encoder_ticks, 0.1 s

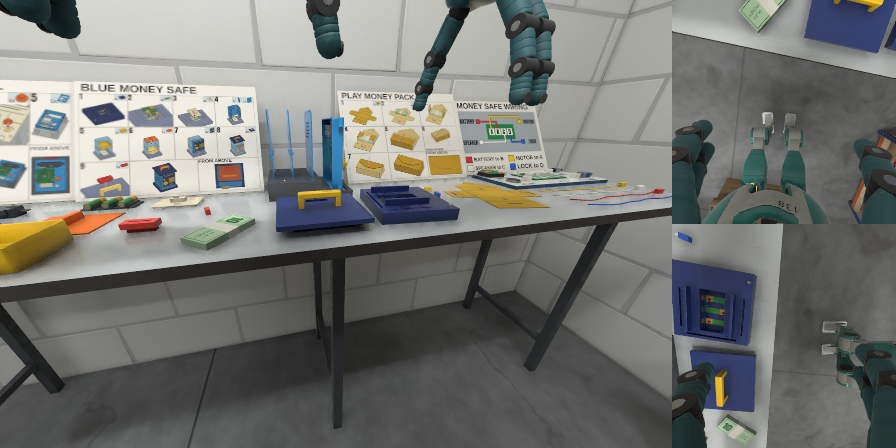R joints 120 94 -79 119 -70 92 53, 419 -289 203, 1 1 -100, -100 -1 -1, 126, tips 0 -75 146, 12 74 147, -12 74 147. L joints 123 38 -62 107 -72 101 9, 371 -25 229, 0 0 -100, 0 -100 0, 126, tips 0 75 145, 12 -74 147, -12 -74 147. Torso joints 409. Base. Camera 185 -34 171, 85 -33 -41, -36 -93 0
3413,3113,1145,3407,1257,3091,2645,126,0,-75,146,12,74,147,-12,74,147,3446,2481,1339,3265,1224,3192,2154,126,0,75,145,12,-74,147,-12,-74,147,409,0,0,2048

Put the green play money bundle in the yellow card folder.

3414,3112,1145,3407,1257,3092,2645,126,0,-75,146,12,74,147,-12,74,147,3440,2487,1328,3248,1214,3189,2097,125,0,69,145,12,-68,147,-12,-68,147,408,0,0,2048
